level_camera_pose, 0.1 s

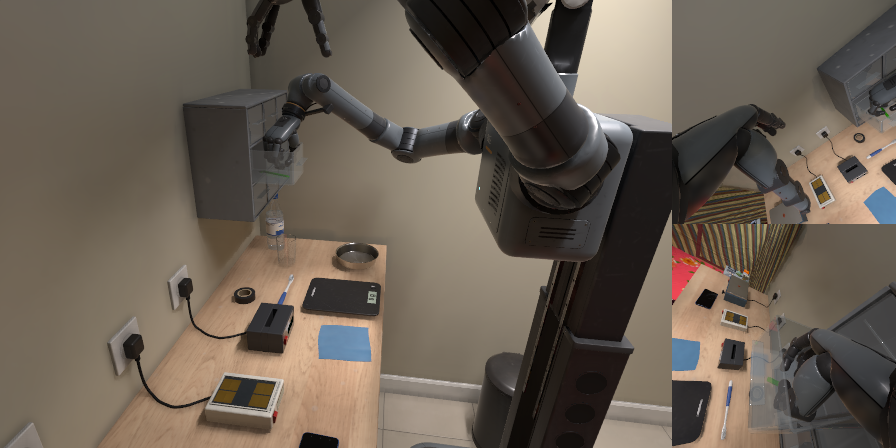R -134 298 1045, 0 100 -1, -61 -1 -79, 4, tips 17 32 107, 25 60 109, 6 44 74, -13 40 66. L -76 4 758, 0 100 0, 99 0 -14, 96, tips 17 13 122, 29 -106 123, 6 -107 125, -18 -107 121. Camera 1491, 1 40 92, 100 -2 0
R466575511500600499439499421004t500500500i500500500m500500500r500500500 L481501439500600500599500486096t500500500i500500500m500500500r500500500

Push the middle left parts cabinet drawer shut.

R468569511501600499441499419004r500500501
